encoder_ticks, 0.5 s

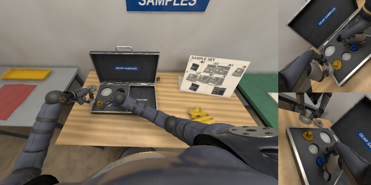R joints 26 2 -53 91 0 -72 35, 502 82 61, 4 2 -100, 93 35 4, 10, tips 15 33 124, 24 59 125, 7 58 124, -10 43 56, -22 42 51. L joints 13 35 -13 112 41 -73 -1, 516 243 133, 4 -1 -100, -90 43 -4, 12, tips 14 -33 124, 24 -59 125, 6 -61 125, -10 -43 56, -22 -42 51. Torso joints 801. Base. Head -13 54. Camera 121 -16 682, 57 -13 -81, -22 -98 0
2339,2066,1449,3086,2042,1225,2450,10,15,33,124,24,59,125,7,58,124,-10,43,56,-22,42,51,2194,2449,1904,3319,2514,1215,2034,12,14,-33,124,24,-59,125,6,-61,125,-10,-43,56,-22,-42,51,801,0,0,2048,1905,2668

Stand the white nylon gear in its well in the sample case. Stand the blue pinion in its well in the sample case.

2339,2066,1449,3085,2042,1225,2450,23,15,26,124,25,67,126,7,66,125,-10,43,57,-22,42,52,2194,2449,1904,3319,2514,1215,2034,0,16,-49,118,22,-52,122,6,-51,121,-10,-43,56,-21,-41,52,801,0,0,2048,1906,2668
